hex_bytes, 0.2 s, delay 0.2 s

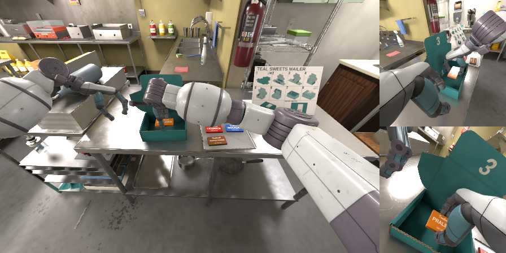R -141 458 557, 1 100 2, -5 -2 100, 50, tips 21 21 153, 30 91 154, 6 92 154. L -335 381 511, 31 91 -29, -68 0 -73, 41, tips 21 -27 154, 29 -88 155, 6 -89 154. Base. Head 0 42. Camera 550, 0 67 74, 100 0 0

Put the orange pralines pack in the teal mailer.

8028098FA800800800B40800800800800800800800800800800800800800800800A81800800800800800800800800800800800800800800
